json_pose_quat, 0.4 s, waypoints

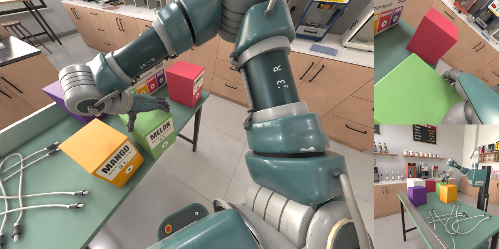R 441 -18 180, 0 0 -100, 49 -87 0, 96, tips 27 -20 119, 23 126 112, 6 124 116, -12 123 112, -27 107 100. Base. Camera 123 -31 525, 56 -24 -80, -40 -92 0
{"arm": {"position": [0.441, -0.018, 0.180], "rotation": [0.000, 0.967, 0.255, 0.000], "gripper": 0.096, "thumb": [0.027, -0.020, 0.119], "index": [0.023, 0.126, 0.112], "middle": [0.006, 0.124, 0.116], "ring": [-0.012, 0.123, 0.112], "little": [-0.027, 0.107, 0.100]}, "base": [0.000, 0.000, 0.000]}

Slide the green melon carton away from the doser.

{"arm": {"position": [0.441, -0.018, 0.178], "rotation": [0.001, 0.967, 0.255, -0.001], "thumb": [0.018, -0.035, 0.106], "index": [0.022, 0.132, 0.105], "middle": [0.005, 0.132, 0.107], "ring": [-0.012, 0.131, 0.104], "little": [-0.029, 0.122, 0.088]}}
